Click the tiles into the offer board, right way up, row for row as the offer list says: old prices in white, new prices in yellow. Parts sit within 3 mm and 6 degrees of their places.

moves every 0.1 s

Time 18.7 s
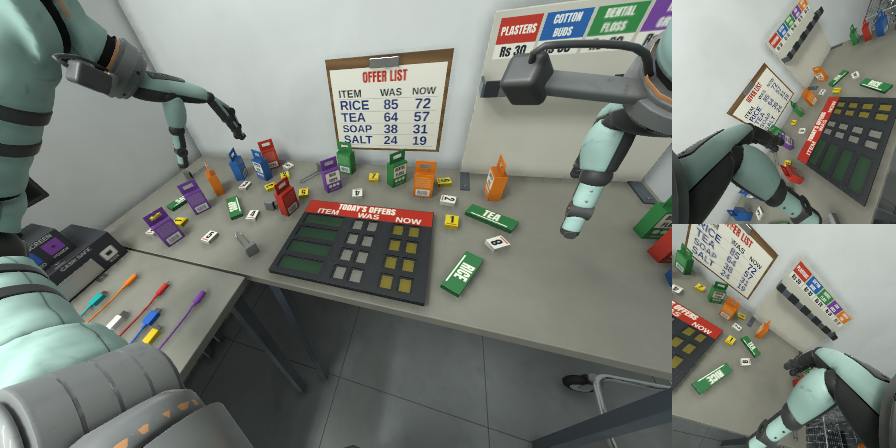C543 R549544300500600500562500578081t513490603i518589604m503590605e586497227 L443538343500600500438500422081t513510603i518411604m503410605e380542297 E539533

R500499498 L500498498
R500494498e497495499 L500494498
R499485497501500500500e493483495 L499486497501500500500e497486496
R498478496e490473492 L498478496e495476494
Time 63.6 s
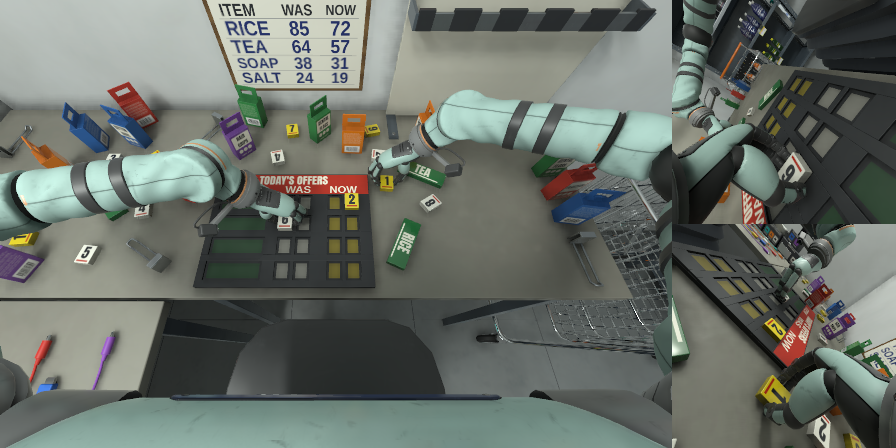C564 R526623340501600500400501505025t513520604i517557605m503557605e600555295 L470619312500599514400500502029t513484605i517443605m503443605e381565280 E500554

L500496499t500503500i500494500m500494500
L500492498t500502500
L502488498t499500500
L511490499500501497500t500499500
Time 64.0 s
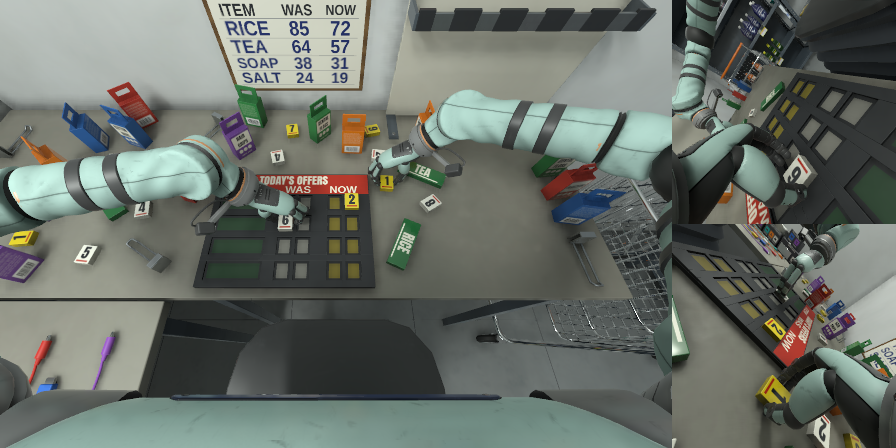C564 R526623340501600500400501505025t513520604i517557605m503557605e600555295 L471617312500599514400500502036t513486605i517438605m503437605e381563281 E500554

L519496500500501494500
L514503499t500499500
L505508499500500498500
L500509499
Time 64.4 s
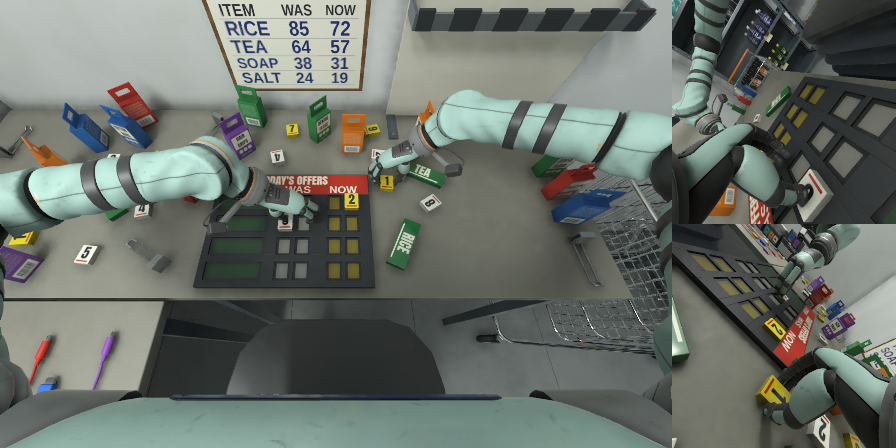C564 R526623340501600500400501505025t513520604i517557605m503557605e600555295 L476617312506599514400505503036t513486605i517437605m503437605e383567282 E500554

Rt501521494i500485496 L499513499t500498500
L500513500
Lt503498500
Lt504497501
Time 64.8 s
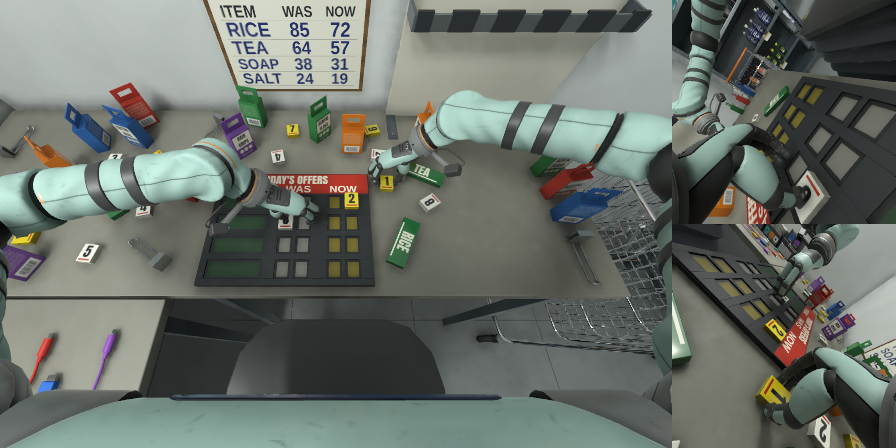C563 R526623341501600500400501505025t513520604i517557605m503557605e600556297 L476618313505599515400504502037t510486604i517437605m503437605e384567284 E500554

Lt504497501
R500497501 L499510501t504501501i500496500m500496500
R500488500 L500502501t505508501i500490500m500490500
R498479498 L499493501t505511501i500490500m500490500
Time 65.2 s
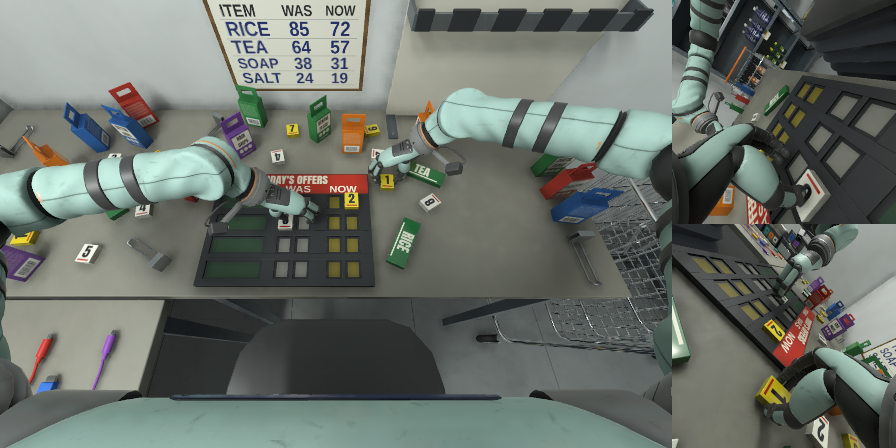C563 R526622341501600500400501505025t513520604i518556605m503557605e600555296 L476617313504599514400504502038t511486604i517435605m503435605e384567284 E500554

R494473491 L495483499500498498500t504512501
R490471479500499500500 L489474497500494499500t500506500
R484481466 L473460496500486499500t498501500
R478493457500498500500 L457450496499478499500t497499500
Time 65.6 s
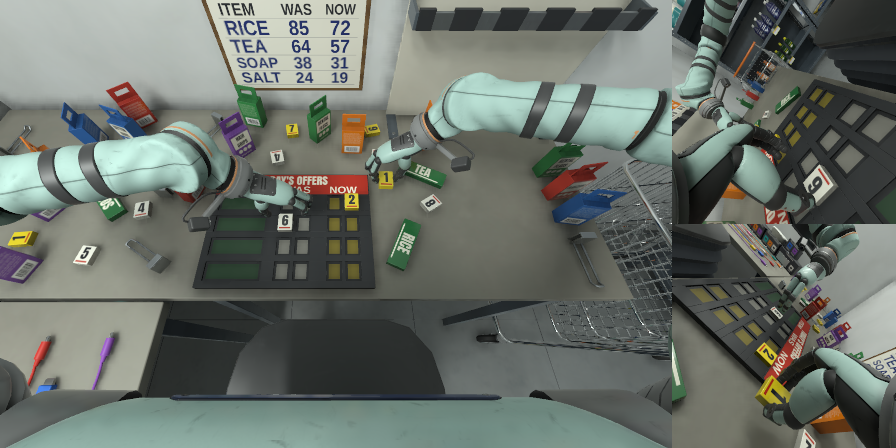C564 R522611332501600500400501504025t513520604i518556605m503557605e603547294 L470606312504599514401505491057t515497605i517427605m503426605e377557278 E500554

R474498453e497493503 L445460496498472500500
R474499452500498501500e494493505 L437475497498468500500t499499500
R475500453 L433488498498466500500
R477500455499498500500 L433496497498465500500
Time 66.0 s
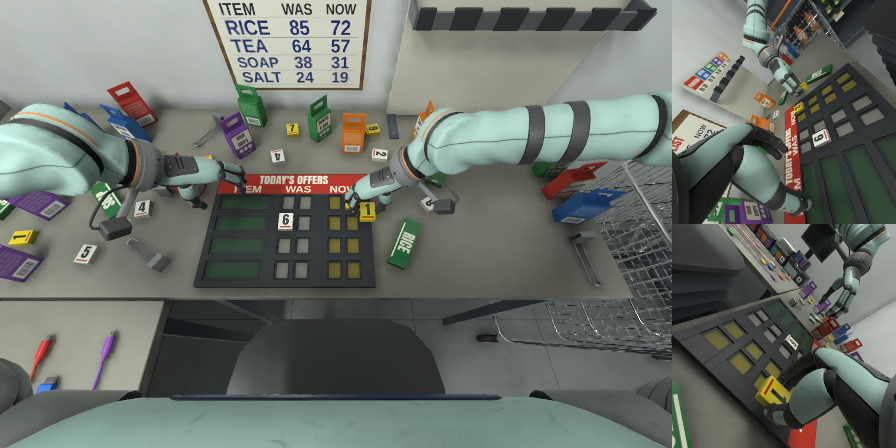C564 R511611311500600501400500501025t513520604i518556605m503557605e601544296 L443594311499599512416506447057t513496605i517427605m503426605e366535253 E500554

R482504465 L434499497498465500500
R488508476 L434499497498466500500
R495510487 L433499497498466500500
R499510495500499501500 L434499497499465500500
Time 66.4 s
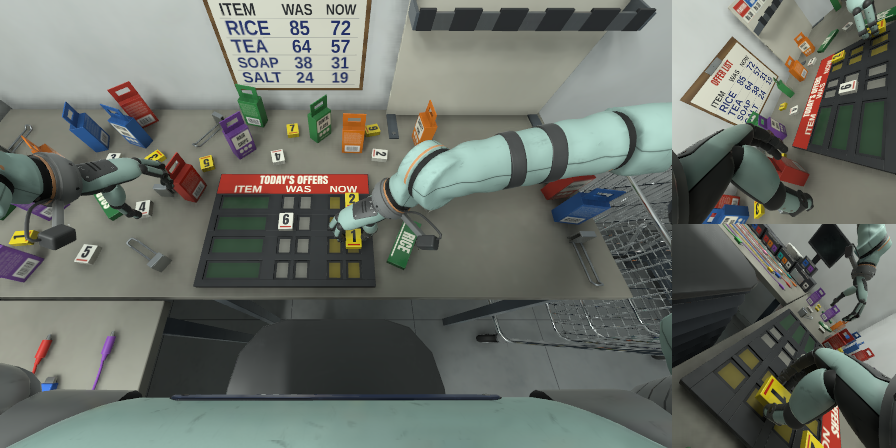C564 R505614301501600500400501500025t513520604i518556605m503557605e597548299 L417594310495600508449504414056t513495605i517427605m503426605e369515233 E500554

L433499497499465500500e509483480
R500501499 L433499497499465499500
L432499497499465499500
L432499497499465500500
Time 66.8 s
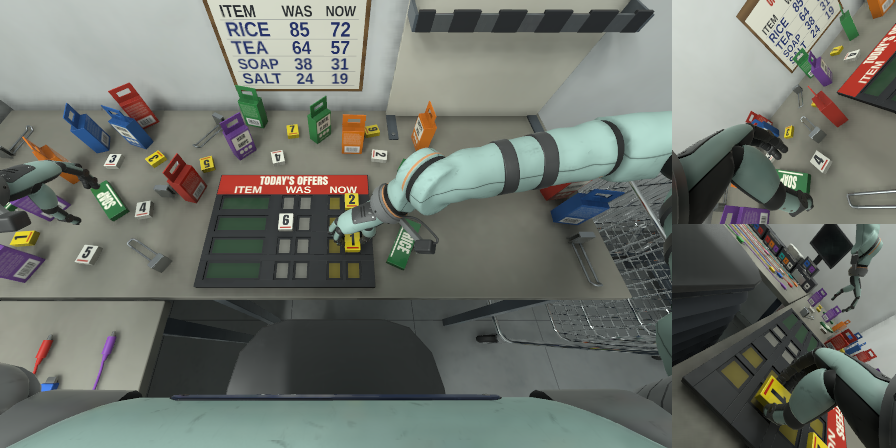C563 R504616300500600500400500499025t513520604i518556605m503557605e597550299 L383594308495600503506503400056t513495605i517427605m503426605e373509225 E500554

L433499497499465500500
L433499497499465499500
L433500497500465499500
L432500497500465500500
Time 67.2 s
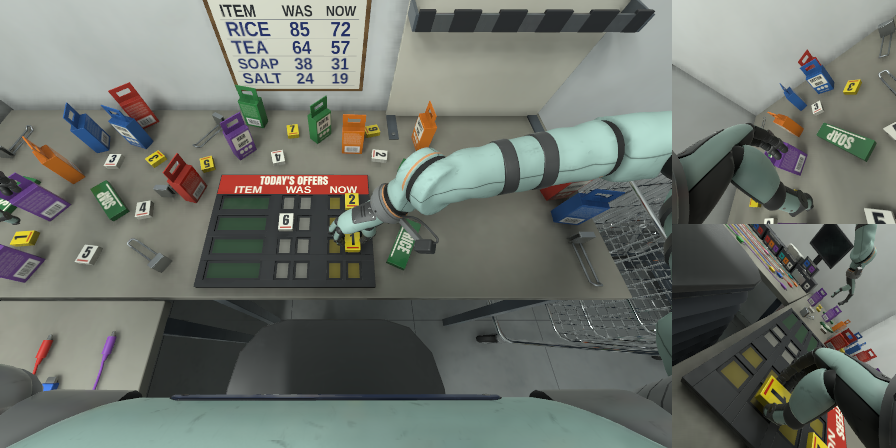C563 R504616300500600500400500499025t513520604i518556605m503557605e597550299 L353594307497600500556501417056t513495605i517427605m503426605e373509226 E500554

L432499496500465500500
L433500496500465500500
L434507497500466500500
L435516497501466500500
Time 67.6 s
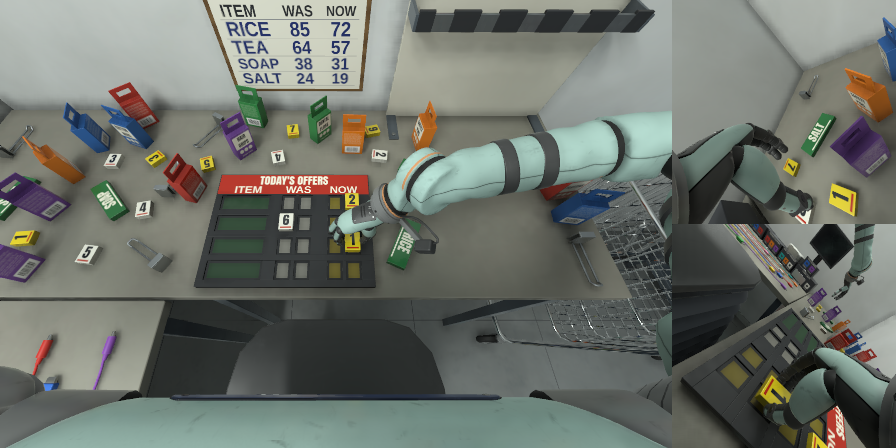C563 R504616300500600500400500499025t513520604i518556605m503557605e597550299 L323595306499600499590500457056t513495605i517427605m503426605e368517233 E500554

L441528497501469500500
L452537497501474500500
L470531498500483501500
L486518498500492501500
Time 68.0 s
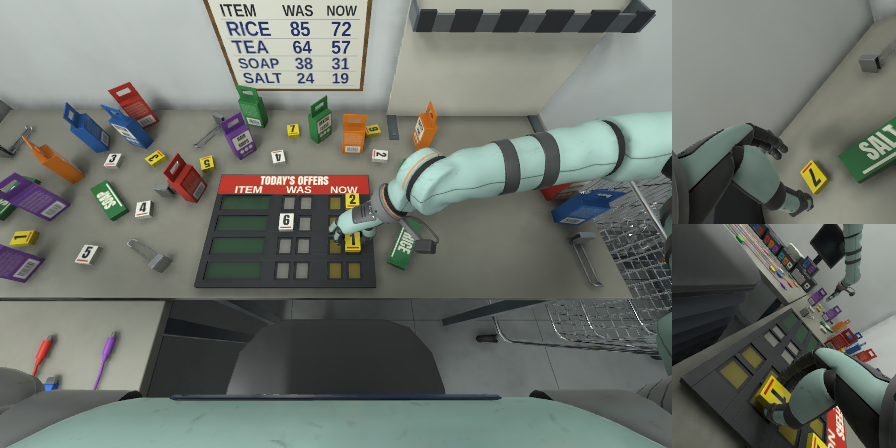C564 R505616300500600500400500499025t513520604i518556605m503557605e598550298 L302608304501600500600499494056t513495605i517427605m503426605e364536244 E500554

L496507499500497501500
L501502499
hold
hold
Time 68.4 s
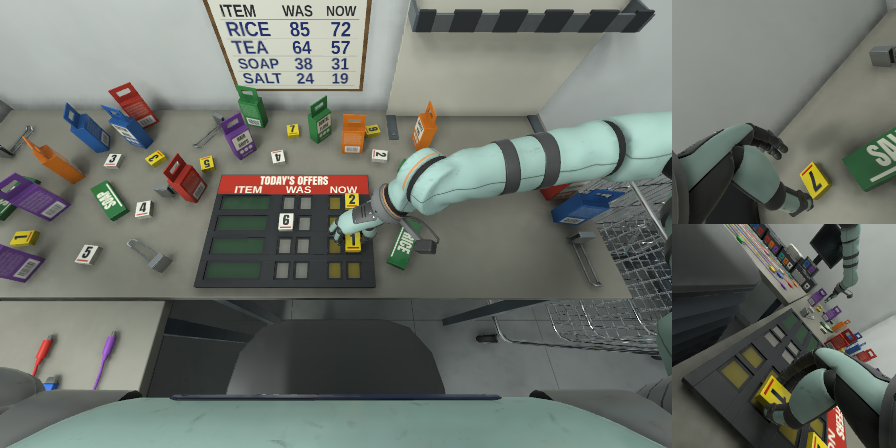C563 R505616300500600500400500499025t513520604i518556605m503557605e597550299 L300611304500600500600500497056t513495605i517427605m503426605e364538246 E500554

hold
hold
L502498499
hold
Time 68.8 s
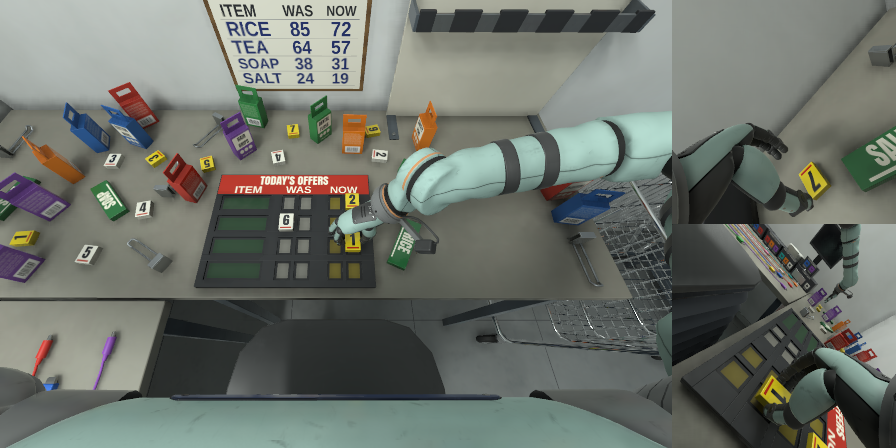C564 R505616300500600500400500499025t513520604i518556605m503557605e597550299 L300611304500600500600500497056t513495605i517427605m503426605e364538246 E500554

Rt502522493m501493498 L502498499
hold
hold
R502501500498501500500 L501507500t500498500i500504500m500503500
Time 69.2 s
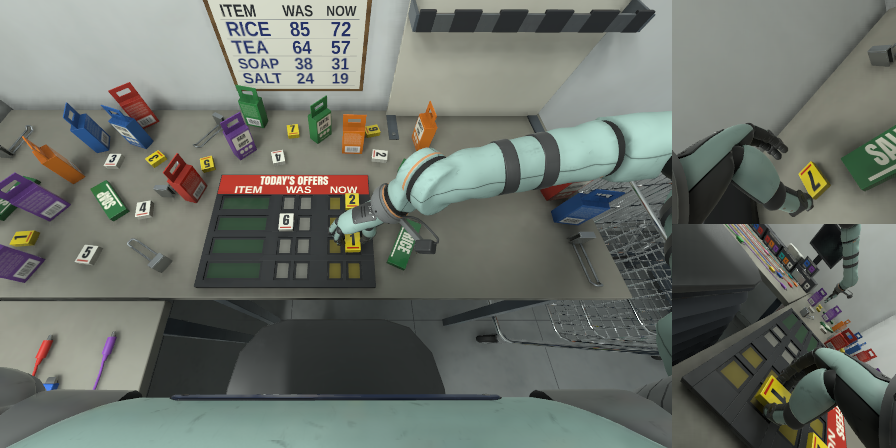C563 R505617300500600500400500499025t513520604i518557606m504557605e597550299 L300611305500600500600500497056t513495605i517427605m503426605e364538246 E500554

R504503500497502500500 L501516500t500496500i500506500m500505500
R503504499 L500520500i500506500m500505500e501512510
R501505499 L501520500500500500500t500496500i500506500m500505500
R501504499 L501515500t500496500i500505500m500505500
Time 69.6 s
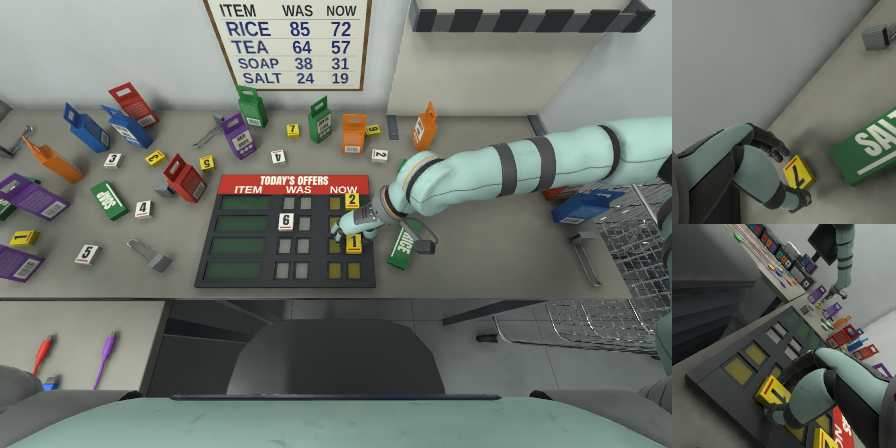C564 R505619300500600497400500501025t513520604i518557606m504557605e598551298 L301621305501600500600499497045t513491605i517434605m503432605e364543249 E500554

R501503499 L501509499t500496500i500505500m500505500
L501503498t500496500i500504500m500505500
R501500499 Lt500496500i500504500m500505500
Lt500495500i500504500m500505500
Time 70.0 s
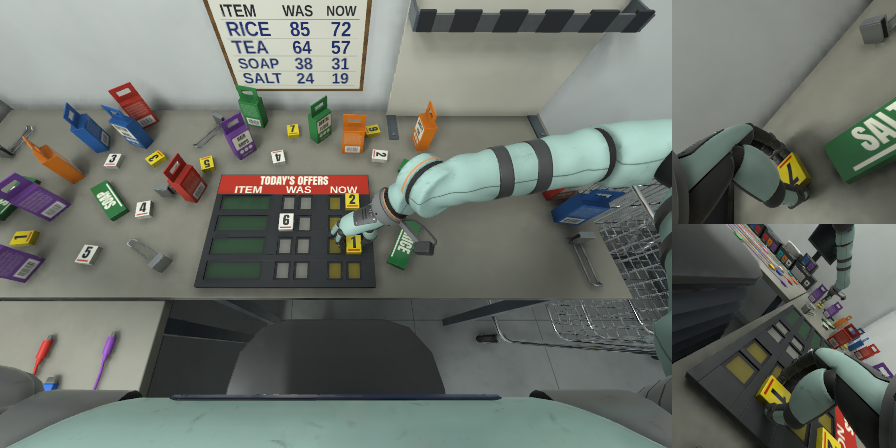C563 R505620300500600498400500501025t513520604i518557606m504557605e598552298 L300623305500600500600500497037t513487605i517438605m503438605e364545250 E500554

Lt499500500i500499500m500505500
Lt500496500i500501500m500501500
Lt501487498i500507499m500503499
Lt502478495i500512497m500505497
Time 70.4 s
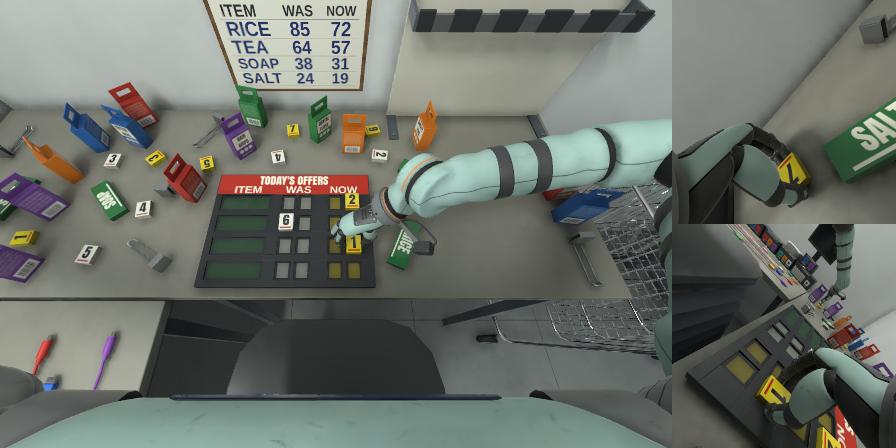C563 R505620300500600498400500501025t513520604i518557606m504557605e597552298 L300623305500600500600500497034t513486605i517440605m503439606e364545250 E500554

Lt501478494i500513496m501507497
Lt501477494i500515496m501510497
R502499498
hold
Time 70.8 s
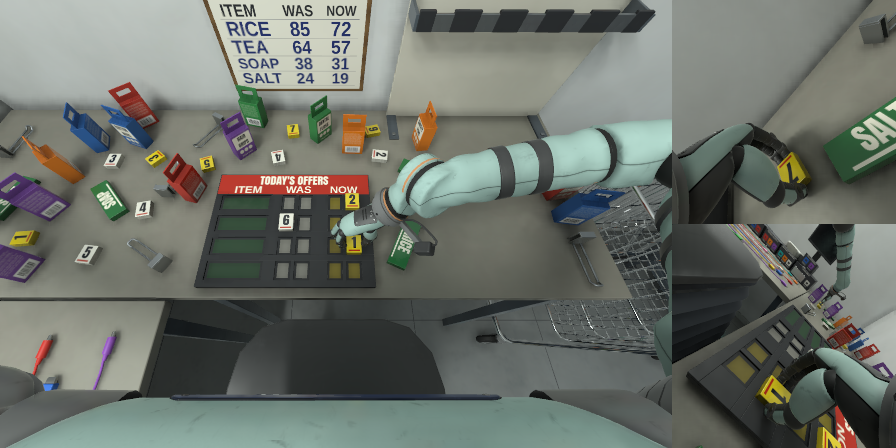C564 R506620300500600498400500501025t513520604i518557606m504558605e598552298 L300623305500600500600500497033t513485604i518440605m504440605e364545250 E500554

hold
R501499499t502516496i500489497m500494499
R501498499t501506499i500496499m500498499
Rt500499500i500501500m500501500
R501498499t500499500i500501500m500501500
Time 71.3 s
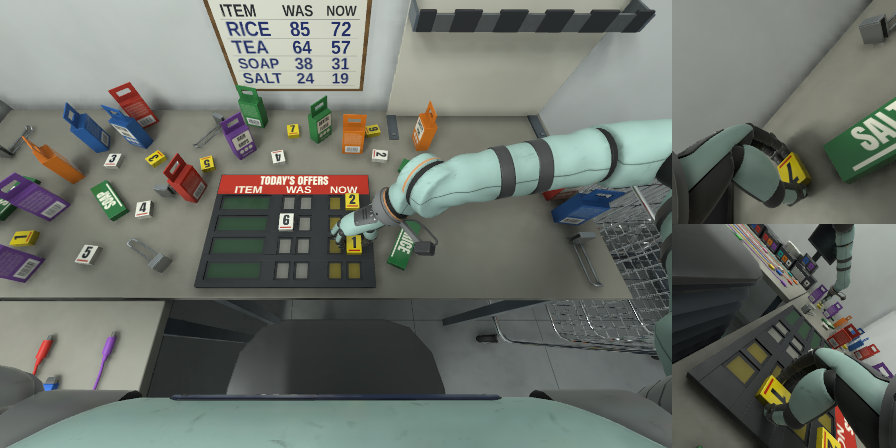C564 R506620300500600498400500501028t513518604i518558606m504559605e598552298 L300623305500600500600500497033t513485605i518440605m504440605e364545250 E500554

R501497499t500498500i500502500m500502500
R501495499t500498500i500502500m500502500
R501491499t500496500i500505500m500505500
R499489499t500498500m500503500
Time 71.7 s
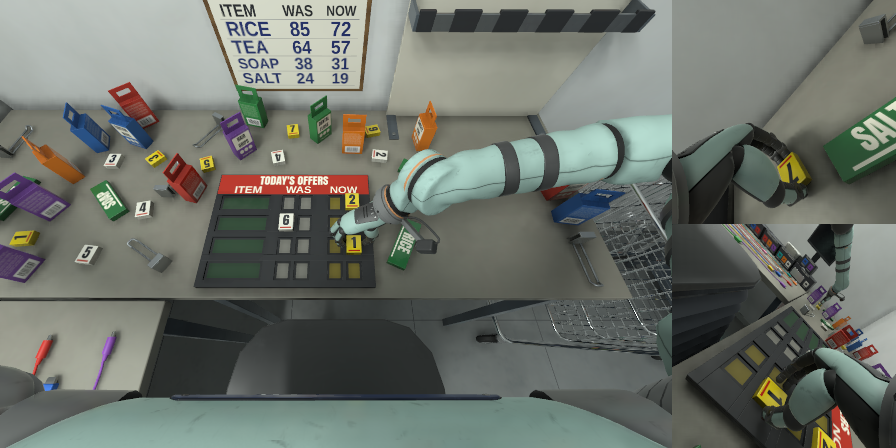C564 R506617300500600498400500501034t513516604i518562606m504563606e598550298 L300623305500600500600500497033t513485605i518440605m504440605e364545250 E500554

R489491499500500503500i500502500
R481496499500500506500
R487503499
R496508499 Lt503477494
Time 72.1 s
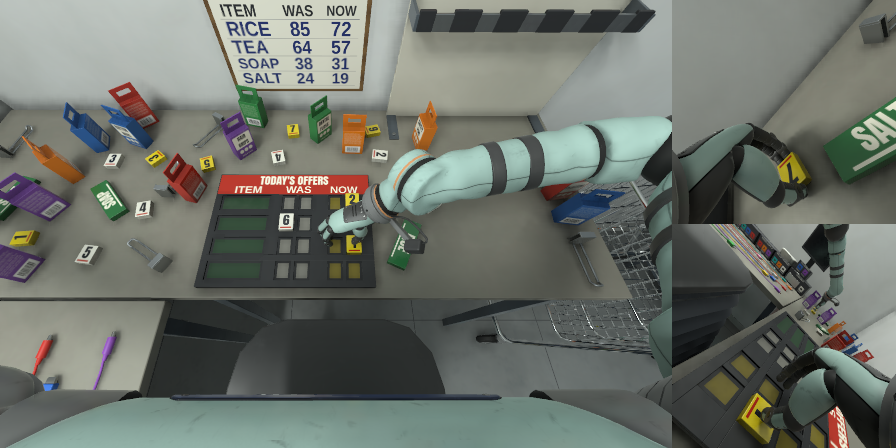C564 R500617300495600497400495501036t513515604i518563606m504563606e595552300 L300623305500600500600500497033t513485605i518440605m504440605e364545250 E500554

R500510499500500501500
R502511499t500501500
R502511500
R501511500
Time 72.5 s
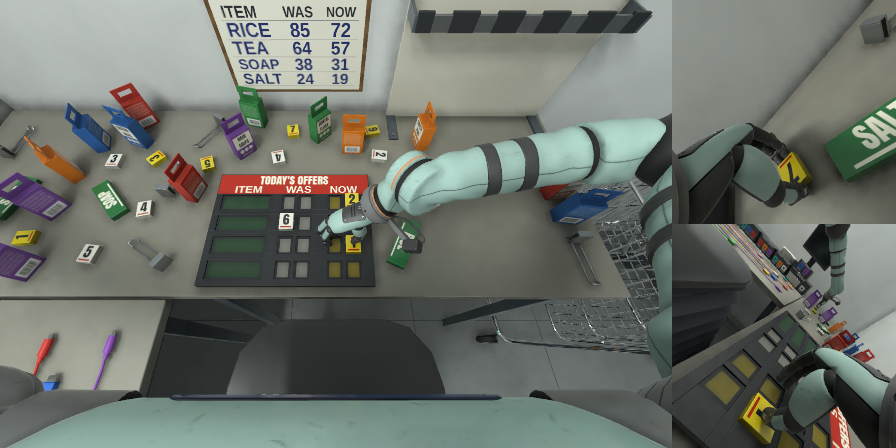C563 R499618301496600498400496501036t512515604i518563606m504563606e594553301 L300623305500600500600500497032t514485605i518440605m504440605e364546251 E500554

hold
Rt500501502
R502509499t500498502i500503500m499503500 L501497500
R502501499t500491502i500509500m499509500 L501492500
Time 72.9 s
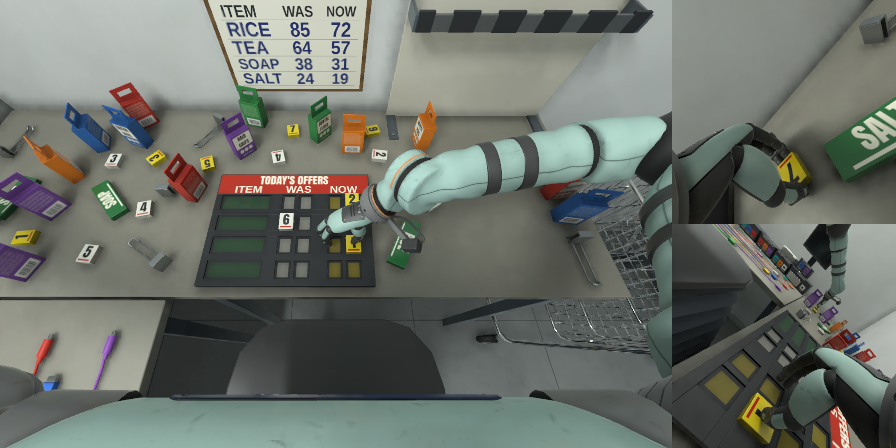C563 R500618301497600497400497501037t513516604i518565606m503565606e594553301 L301623305500600500600500497032t514485605i518440605m504440605e364545251 E500554

R502493499t500487501i500510500m500510500 L501487500
R504483500500499502500t500485500 L501479499
R509477502501498501500t500494499i500503499 L503470498500502500500
R520479508501494500500t500500499 L513468498500508500500
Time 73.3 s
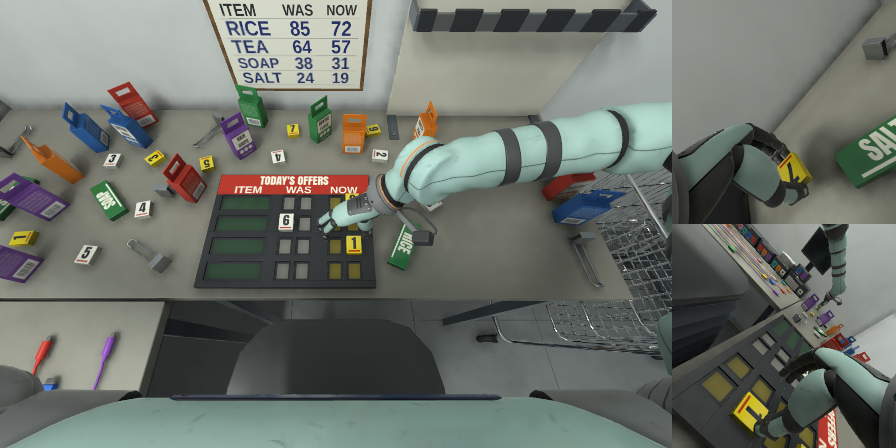C564 R503611301496600498400496498058t513503605i518573605m504573606e597548299 L302613305500600500600500494032t514485605i518440605m504440605e364540247 E500554

R532484515500490500500 L525468499500516500500
R541491519500487499500t500502500 L541468501500526500500
R546497522501485499500 L555469502500534499500
R548499523501484499500 L562469501500539499500t500477494
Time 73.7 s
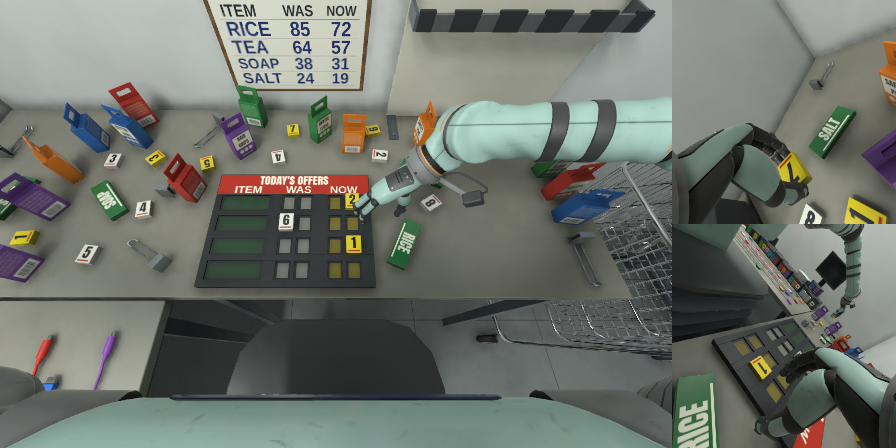C563 R518608310497600498402496481056t513505605i518573605m504574606e607544292 L317602306500600500591500460032t514485605i518440605m504440605e366522236 E500554

R548499524501484498500 L564469501500541499500
R548499524501484498500 L564470501500542499500
R547500523502484498500 L563472501500542498500e513481475
R543502520502485499500 L563478501500542498500e507493476
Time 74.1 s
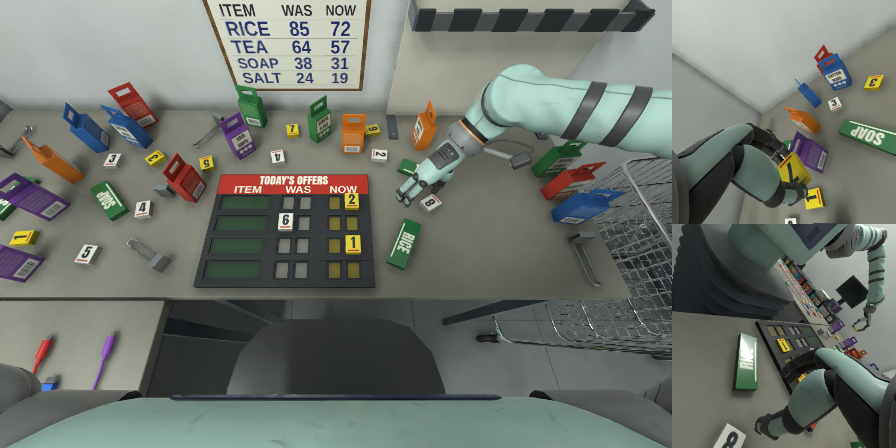C564 R541608322499600499411498455056t513505605i518573605m504574606e611545287 L348588307499600499543500410032t513485605i518440605m504440605e373508224 E500554

R536504517501488498500 L564485501500542499500e501503481
R523505511501492498500 L564492502500541499500e496511487
R512505505 L564497502500542498500
R505503502500499499500 L564499502500542498500
